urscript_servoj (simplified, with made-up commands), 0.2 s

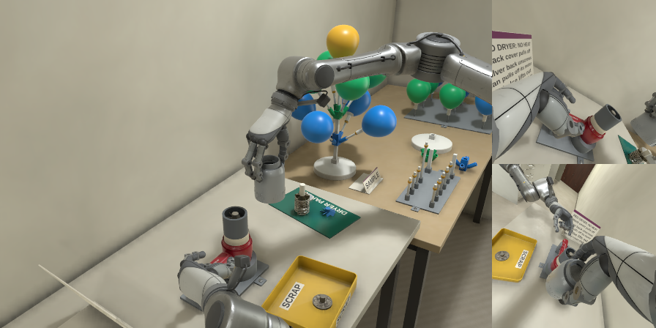R joints 89 52 -74 98 108 -54 -16, 667 -52 243, 0 0 -100, 23 97 0, 67, tips 12 9 134, 26 91 135, 7 93 135, -11 46 60. L joints 17 52 -33 119 17 -27 115, 644 187 151, 32 -89 -34, -94 -34 0, 30, tips 13 -19 134, 16 -82 135, 7 -47 81, -11 -43 72. Torso joints 689. Base. Camera 158 702 735, 54 -70 -46, -80 -59 -4
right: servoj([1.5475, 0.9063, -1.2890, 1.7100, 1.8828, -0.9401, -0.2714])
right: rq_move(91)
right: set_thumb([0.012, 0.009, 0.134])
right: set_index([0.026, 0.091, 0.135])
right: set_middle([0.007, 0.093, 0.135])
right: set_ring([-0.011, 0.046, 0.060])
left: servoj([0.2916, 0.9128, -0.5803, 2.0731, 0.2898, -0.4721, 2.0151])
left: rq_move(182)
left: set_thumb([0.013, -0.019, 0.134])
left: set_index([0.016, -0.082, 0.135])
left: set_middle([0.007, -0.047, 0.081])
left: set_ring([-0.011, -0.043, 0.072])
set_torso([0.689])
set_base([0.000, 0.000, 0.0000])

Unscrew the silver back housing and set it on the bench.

right: servoj([1.5112, 0.9396, -1.3786, 1.8102, 1.6885, -0.8118, -0.0195])
right: rq_move(127)
right: set_thumb([0.012, 0.031, 0.132])
right: set_index([0.025, 0.080, 0.134])
right: set_middle([0.007, 0.082, 0.134])
left: servoj([0.2918, 0.9119, -0.5804, 2.0723, 0.2892, -0.4727, 2.0151])
left: set_index([0.016, -0.083, 0.135])
set_base([0.000, 0.000, -0.0004])
